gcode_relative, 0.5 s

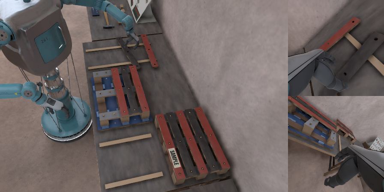R 420 -320 148, 0 1 -100, 95 30 0, 70, tips 15 4 125, 21 89 126, 4 89 125. L 416 464 69, -29 -28 -91, -61 -68 41, 69, tips 15 -4 125, 21 -88 125, 4 -89 126. Base. Camera 1136 -771 1245, -26 57 -78, 88 47 5

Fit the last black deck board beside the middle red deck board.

T1 G91 G1 X0.0 Y0.0 Z0.0 A0.0 B0.0 C0.0 S69.5
T2 G91 G1 X-6.1 Y-6.4 Z-6.7 A12.7 B-11.9 C3.8 S69.3
